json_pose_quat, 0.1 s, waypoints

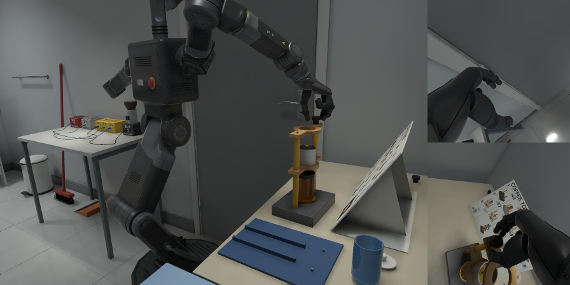R 199 -587 306, -1 0 -100, 84 -54 -1, 35, tips 15 22 124, 24 72 126, 6 72 126, -10 40 66, -21 39 60. L 323 426 345, 0 0 -100, -100 -10 0, 70, tips 15 -4 124, 24 -89 126, 6 -90 126, -10 -40 66, -22 -39 59. Base. Camera -683 -1126 503, 61 75 -27, 76 -64 -5
{"right": {"position": [0.199, -0.587, 0.306], "rotation": [0.003, -0.878, -0.478, 0.003], "gripper": 0.035, "thumb": [0.015, 0.022, 0.124], "index": [0.024, 0.072, 0.126], "middle": [0.006, 0.072, 0.126], "ring": [-0.010, 0.040, 0.066], "little": [-0.021, 0.039, 0.060]}, "left": {"position": [0.323, 0.426, 0.345], "rotation": [0.001, -0.742, 0.671, -0.002], "gripper": 0.070, "thumb": [0.015, -0.004, 0.124], "index": [0.024, -0.089, 0.126], "middle": [0.006, -0.090, 0.126], "ring": [-0.010, -0.040, 0.066], "little": [-0.022, -0.039, 0.059]}, "base": [0.000, 0.000, 0.000]}

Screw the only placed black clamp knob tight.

{"right": {"position": [0.199, -0.590, 0.307], "rotation": [0.000, -0.758, -0.653, 0.003], "middle": [0.006, 0.072, 0.125], "ring": [-0.010, 0.040, 0.065]}, "left": {"position": [0.324, 0.425, 0.345], "rotation": [0.001, -0.738, 0.675, 0.001], "gripper": 0.071, "ring": [-0.010, -0.040, 0.065], "little": [-0.021, -0.039, 0.059]}, "base": [-0.001, 0.000, 0.000]}
